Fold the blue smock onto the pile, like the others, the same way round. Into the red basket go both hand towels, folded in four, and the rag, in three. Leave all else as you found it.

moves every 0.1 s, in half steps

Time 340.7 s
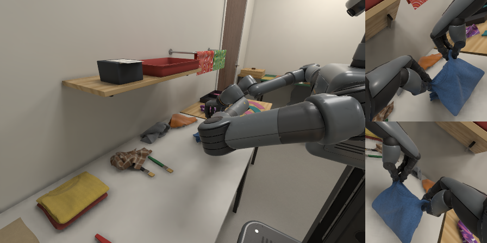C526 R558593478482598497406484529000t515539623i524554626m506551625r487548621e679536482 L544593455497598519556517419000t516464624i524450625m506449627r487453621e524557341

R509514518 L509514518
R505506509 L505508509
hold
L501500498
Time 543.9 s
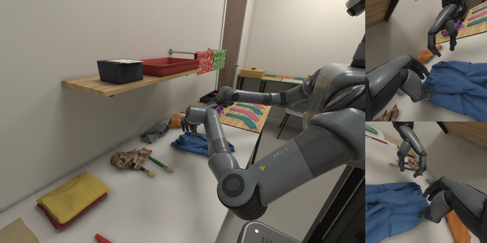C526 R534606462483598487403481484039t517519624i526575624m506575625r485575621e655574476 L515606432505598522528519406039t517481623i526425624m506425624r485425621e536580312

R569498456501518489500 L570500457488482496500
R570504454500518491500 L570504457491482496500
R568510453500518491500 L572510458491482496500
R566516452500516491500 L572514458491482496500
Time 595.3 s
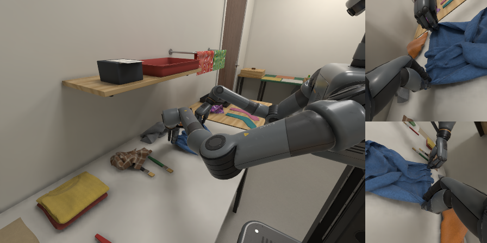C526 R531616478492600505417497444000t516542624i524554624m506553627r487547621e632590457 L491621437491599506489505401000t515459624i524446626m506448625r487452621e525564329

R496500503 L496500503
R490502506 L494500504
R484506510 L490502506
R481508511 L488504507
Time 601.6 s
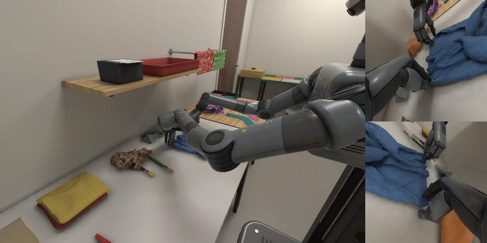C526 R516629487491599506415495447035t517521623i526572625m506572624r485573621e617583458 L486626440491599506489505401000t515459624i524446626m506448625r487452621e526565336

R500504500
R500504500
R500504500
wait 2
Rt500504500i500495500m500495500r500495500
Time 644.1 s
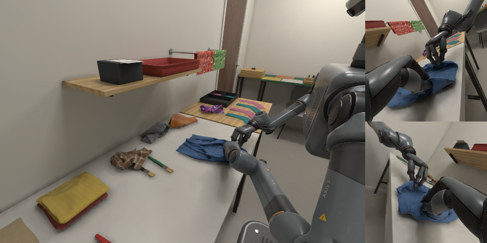C526 R576625430461587470419452467000t515539624i524549624m506550626r487547621e693561468 L562625408511587548506548412000t515459624i524448625m506449626r487453621e558581276

hold
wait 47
R507504504496500503500 L499506493504500497500
R514508507494500504500 L498510486506500496500
R513508506495500502500 L500508487
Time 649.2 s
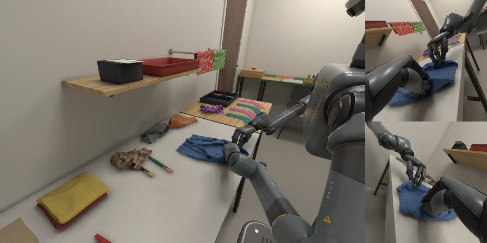C526 R577626431459585467420450468000t515539624i524549624m506550626r487547621e695563466 L562626406512585550507550414000t515459624i524448625m506449626r487453621e559580275

hold
hold
hold
hold
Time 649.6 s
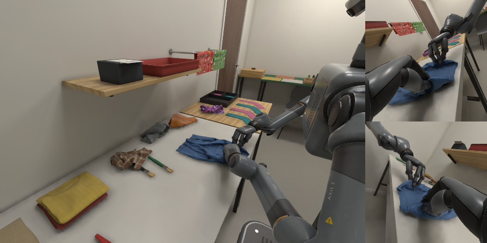C526 R578626431460585467420450469000t515539624i524549624m506550626r487547621e695563465 L562626406512585551507550414000t515459624i524448625m506449626r487453621e560580274

hold
Rt508541477i498476487m500485492 Lt508460477i498526487
Rt506529486i499486493m500493495r500505501 Lt506472486i499516493m500507495r500495501
Rt503506496i500504499m500507499r499511501 Lt503495496i500498499m500494498r499489501
Rt502491500i501513501m500513500r499515501 Lt502511500i501492499m500487500r499486501
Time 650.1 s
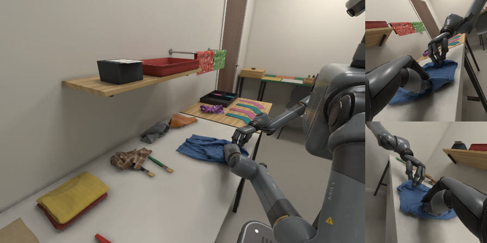C526 R578626431460585467420450469000t515539623i524550624m506553625r487552621e695563465 L562626406512585551507550414000t515459623i524447626m506447625r487448621e560580274

Rt502488500i502519501m500514499r499510499 Lt502514500i501487499m500487499r499490500
Rt502486501i501515500r499508499 Lt502516501i501487499r499491500
Rt501494500i501506499m500504499 Lt501507501i501493500m500497500
Rt500499500i500499499 Lt500501500i500499500
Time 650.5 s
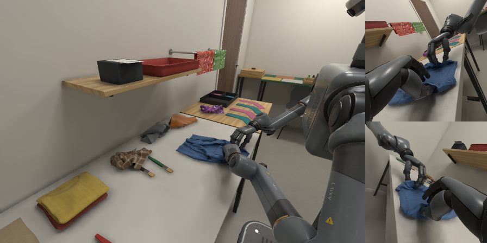C526 R578626431460585467420450469023t517527623i525567624m506566624r486564621e695563465 L562626406512585551507550414023t517473623i525433624m506434624r486436621e560580274

Ri500498500m500499500 Lm500501500
Rt500503500i500501500m500500501r500498500 Lt500494499r500504500
Rt500507499i500499500m500499500r500497500 Lt500499500r500500499
Rt501511497i500496499m500497499r500497500
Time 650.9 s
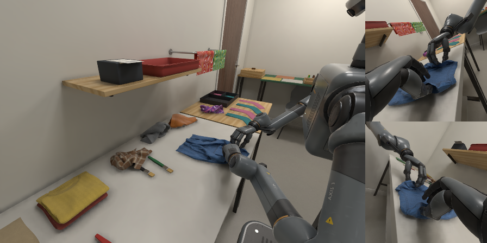C526 R578626431460585467420450469017t517532623i525566624m506565625r486563621e695563465 L562626406512585551507550414018t517470623i525435624m506435624r486436621e560580274

Rt501510498r500498500 Lr500498500
Rt500504499r500498500
Rt500499501i500501500
Rt499496501r500498500
Ri500502501
Rt500496501m500501501
Rt500497501
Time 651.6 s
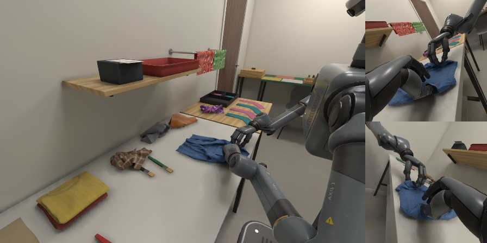C526 R578626431460585467420450469013t517535623i525564624m506563624r486559621e695563465 L562626406512585551507550414020t517471623i525435624m506435624r486434621e560580274

R500498500i500501500 L500498500
R499492497 L501486503498500499500
R497486496501500498500 L499470506496502500500
R496478496502500496500t500495501m500501500r499506500 L495454506488502501500
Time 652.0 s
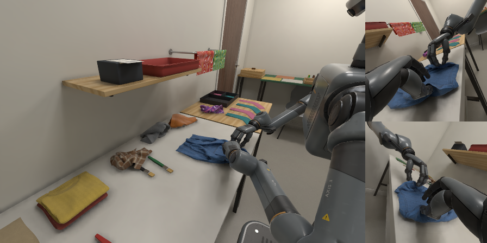C526 R577624431460586467419450468015t517533623i525565624m506564625r486560621e695562466 L562622407512587548506548412020t517471623i525435624m506435624r486434621e557579275

R495472497502500496500 L488444507484500501500
R495470502503500495500 L477444506480502504500e422440522
R496470504504498491500m500501500 L465452503477504506500e417428528
R496470507507498490500 L452466498480504508500e430426524
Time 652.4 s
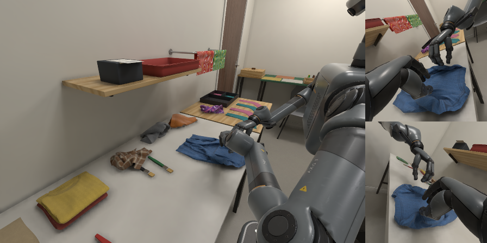C526 R576617431465589469417456466020t517529624i525565624m506565625r486565621e692554472 L556611407510593534503534406020t517471623i525435624m506435624r486434621e542567279

R496470507507500490500 L443478499485504508500e446432518
R493472505507500490500 L438484499488506507500
R489474508507498490500 L438488499489506508500
R486478511507498490500 L437490502489504508500
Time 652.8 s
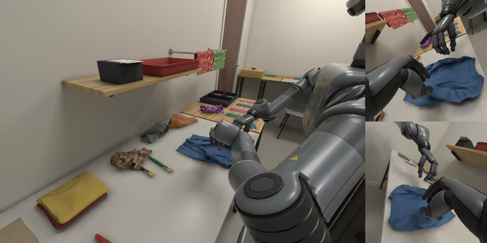C526 R575612433472592474414464464020t517529624i525565624m506565625r486565621e686542478 L543608407505597526498526403020t517471623i525435624m506435624r486434621e532553283

R480480513509498491500 L437494505490504506500
R476482513509498491500 L438494508490506506500
R473484514509498491500 L437496509489504508500
R472488515508498493500 L438498516489504508500
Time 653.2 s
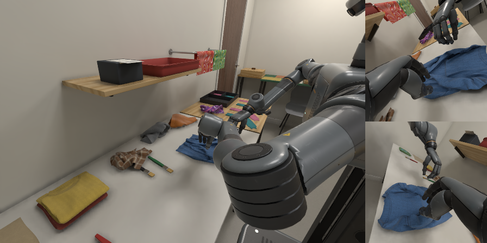C526 R570608436478596480412472461020t517529624i525565624m506565625r486565621e675531483 L529607408501598518494518402020t517471623i525435624m506435624r486434621e527544288

R472490515506498492500e460480514 L442500523490504506500
R473492514506498492500e456478512 L443500525491504505500
R473494514508498493500e454474511 L443500525494504504500
R470496512508496493500e453480510 L443502525496504504500
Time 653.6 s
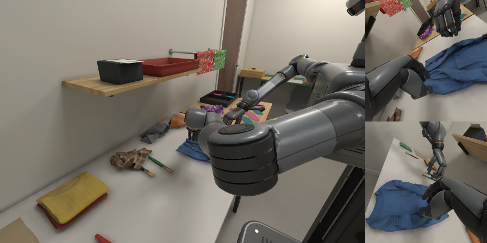C526 R564607439484598485412479458020t517529624i525565624m506565625r486565621e666526486 L516607414498599512490512401020t517471623i525435624m506435624r486434621e522540297

R469498509507496490500e451484509 L443506525493502505500
R468498506507498490500e454488508 L444506528493502505500
R470498503506498492500e451486505 L445508531494504504500
R469500500506496492500e451488505 L447510532494504504500
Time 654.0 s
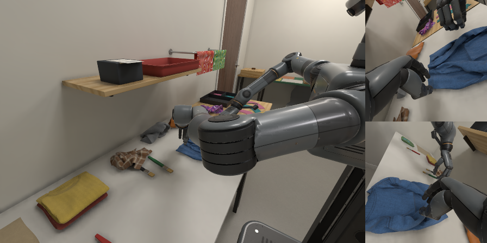C526 R558607440491599490412487455020t517529624i525565624m506565625r486565621e656523488 L504609420495600507487507401020t517471623i525435624m506435624r486434621e519540306

R470498498506496492500 L450510529496502504500
R474500498505498494500 L460508523496502504500
R483498498 L471504517
R492498498501500498500 L487502509
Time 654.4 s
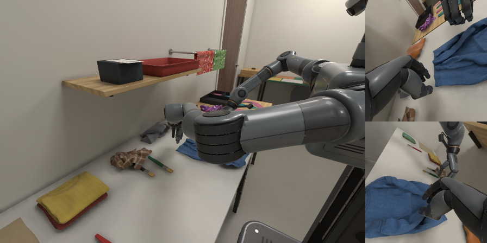C526 R553607440495600492412492454020t517529624i525565624m506565625r486565621e648521488 L496611424493600505486504401020t517471623i525435624m506435624r486434621e518542315

L496500503
hold
hold
R494500495502498501500t500497500i500503501m500503500r500503500 L502504501t500504500i500496500m500496500r500496500
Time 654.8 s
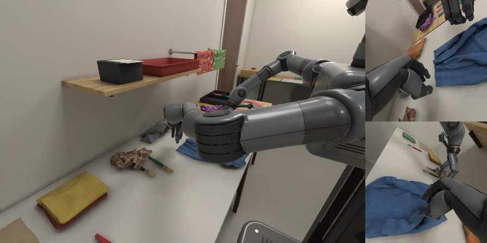C526 R553607440495600493412492454020t517528624i525565624m506565625r486565621e647521488 L496611425493600505486504401020t517471623i525435624m506435624r486434621e518542316

R485500490503496499500t500491500i501508501m500508500r499508500 L503508504t500507500i501493500m500493500r499493500
R473502482503496499500t500486500i501513500m500513500r499512500 L503514504
R466504479504494497500t500485500i501514500m500515500r499513500 L502516505t500504500
R464504478504492497500r499510500 L504518506
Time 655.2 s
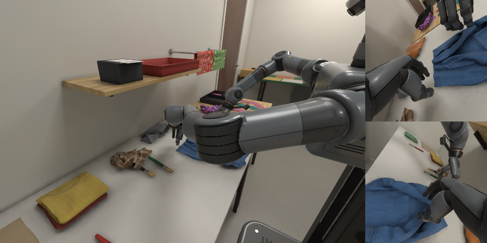C526 R547607436497600495414495450049t517514624i527580625m506580625r485579621e639521488 L497614426493600505486504401033t517478623i526428624m506428624r485428621e518543317

R464504478504492497500 L505518507
R466506479505492498500i500502500r500503500 L504518504
R467510477505492498500 L503516504499500502500
R467512477505492498500 L501518503
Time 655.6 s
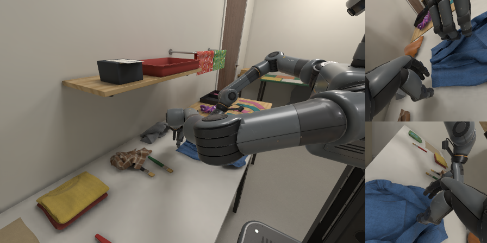C526 R540609431499600498417498444056t517511624i527583625m506583625r484583621e629522486 L497618427492600504486503401034t517478623i526428624m506428624r485428621e518546318

R467514477505492498500 L503520504
R469518478503494499500 L502520501
R472524480 L502518501
R479528483 L502518501
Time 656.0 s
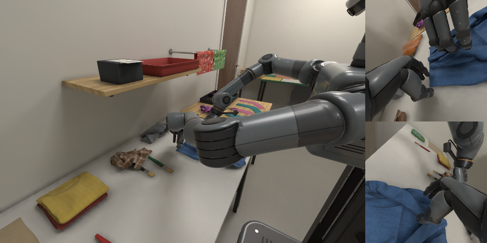C526 R533614427500600500419500441056t517511624i527583625m506583625r484583621e619525483 L498622427492600504486503401034t517478623i526428624m506428624r485428621e519548319

R485534486 L502518501
R491538491 L502518501
R496540498 L502520501e500506509
R500542500 L500520500e500506509
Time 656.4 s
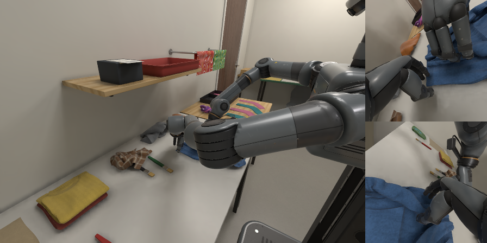C526 R531622426500600500419500442056t517511624i527583625m506583625r484583621e615530481 L498626427492600504486503401034t517478623i526428624m506428624r485428621e519550320

R502542501 L500518500e501508507
R500532500 L502514501e502504501
R500522500 L502510501
R501512498 L500504500
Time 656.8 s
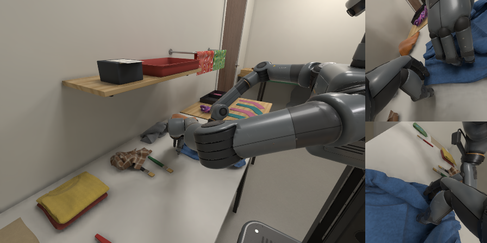C526 R531628426500600500419500442056t517511624i527583625m506583625r484583621e614535480 L498629427492600504486503401034t517478623i526428624m506428624r485428621e519551321

hold
R500500500
hold
L500500500
L500502500
L500504500
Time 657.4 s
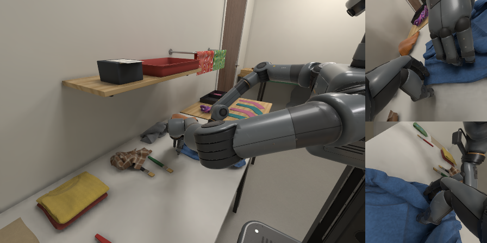C526 R531629426500600500419500442056t517511624i527583625m506583625r484583621e614536480 L498629427492600504486503401034t517478623i526428624m506428624r485428621e519551321

L500504500
L500504500
L500504500
L500504500
